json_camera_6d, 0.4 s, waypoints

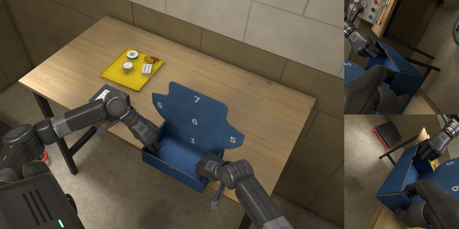R 130 209 1089, 24 39 89, -82 -40 40, 12, tips 15 43 123, 23 71 125, 6 68 124, -10 44 55, -22 42 51. L -77 109 1175, 21 38 90, -71 -57 41, 3, tips 18 -43 123, 23 -63 124, 4 -59 124, -11 -43 55, -22 -42 51. Base. Camera 1870, 0 -64 -77
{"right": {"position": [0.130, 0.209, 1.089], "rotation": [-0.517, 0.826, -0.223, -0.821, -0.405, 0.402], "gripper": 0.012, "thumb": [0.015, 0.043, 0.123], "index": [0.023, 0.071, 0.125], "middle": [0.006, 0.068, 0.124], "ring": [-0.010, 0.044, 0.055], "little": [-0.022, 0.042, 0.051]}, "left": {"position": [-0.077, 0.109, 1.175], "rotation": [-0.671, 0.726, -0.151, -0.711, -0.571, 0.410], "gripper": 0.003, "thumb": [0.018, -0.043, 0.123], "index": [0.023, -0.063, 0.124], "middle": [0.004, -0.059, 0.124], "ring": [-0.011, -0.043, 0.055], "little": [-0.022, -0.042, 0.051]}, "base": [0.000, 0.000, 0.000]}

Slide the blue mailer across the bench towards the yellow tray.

{"right": {"position": [0.131, 0.209, 1.092], "rotation": [-0.517, 0.827, -0.222, -0.821, -0.406, 0.402], "gripper": 0.000, "thumb": [0.016, 0.049, 0.121], "index": [0.023, 0.071, 0.125], "middle": [0.006, 0.068, 0.124], "ring": [-0.010, 0.043, 0.055], "little": [-0.021, 0.041, 0.051]}, "left": {"position": [-0.076, 0.108, 1.177], "rotation": [-0.670, 0.727, -0.151, -0.711, -0.571, 0.411], "gripper": 0.000, "thumb": [0.020, -0.071, 0.107], "index": [0.022, -0.051, 0.120], "middle": [0.005, -0.045, 0.117], "ring": [-0.011, -0.042, 0.057], "little": [-0.022, -0.042, 0.051]}, "base": [0.000, 0.000, 0.000]}
